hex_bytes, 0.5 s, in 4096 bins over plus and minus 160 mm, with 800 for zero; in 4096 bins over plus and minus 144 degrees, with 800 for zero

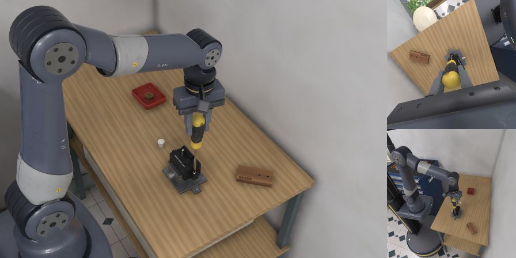R 36 765 783, 0 100 -2, -93 0 -37, 33. Base. Camera 997, 2 70 71, 100 -4 0

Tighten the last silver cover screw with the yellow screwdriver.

7FB7F78027E2800B79C9B800800800
